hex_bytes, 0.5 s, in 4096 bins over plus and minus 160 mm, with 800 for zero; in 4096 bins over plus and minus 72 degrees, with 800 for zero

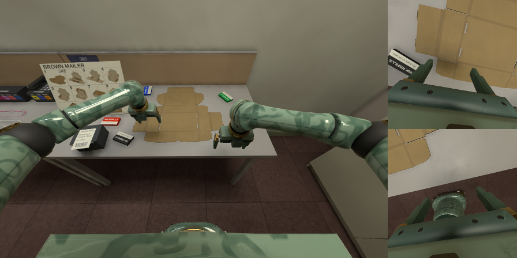R 150 474 284, 0 100 10, 100 0 0, 110. L -226 492 443, 0 98 22, 100 0 2, 90. Base. Head 0 52. Camera 1342, 0 78 62, 100 0 0

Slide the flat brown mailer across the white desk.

800800800800800800000B57B729BC80A9367F52E9800800800800800
